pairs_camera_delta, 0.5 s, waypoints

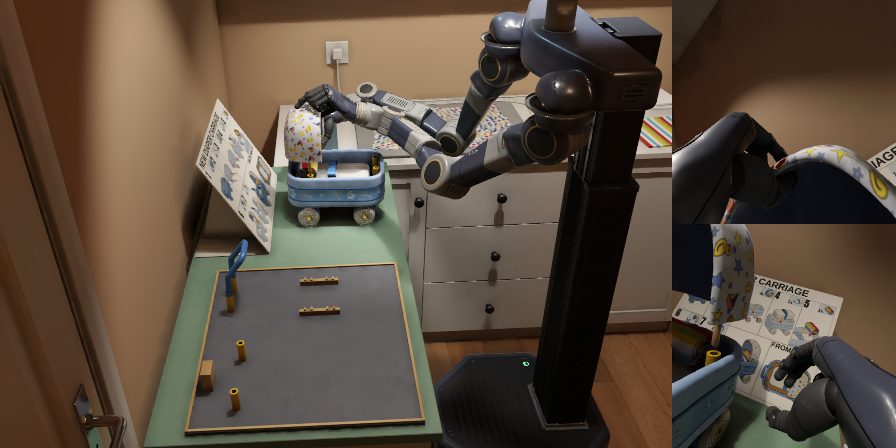R -76 -227 1962, -37 93 -2, -88 -35 -32, 30, tips 15 24 124, 24 69 125, 7 69 125, -10 40 66, -22 39 60. L -91 -296 1731, -94 34 5, 32 80 50, 0, tips 16 -38 123, 16 -55 125, 6 -45 63, -10 -42 56, -22 -41 51. Base. Camera 973, -3 -85 -53

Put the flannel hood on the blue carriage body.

R: position x=+0 y=+0 z=+0 rotation rx=+0.0 ry=+0.0 rz=+0.1 grip=+1 thumb thumb_x=+0 thumb_y=+0 thumb_z=+0 index index_x=-1 index_y=+0 index_z=+1 middle middle_x=+0 middle_y=+0 middle_z=+0 ring ring_x=+0 ring_y=+0 ring_z=-1 little little_x=+0 little_y=+0 little_z=+0 | L: position x=+1 y=+3 z=+2 thumb thumb_x=+1 thumb_y=-17 thumb_z=-7 index index_x=+4 index_y=+20 index_z=-9 middle middle_x=+0 middle_y=+1 middle_z=+0 ring ring_x=+0 ring_y=+0 ring_z=+0 little little_x=+1 little_y=+1 little_z=+0 | base forward=+0 left=+0 turn_left=+0.0
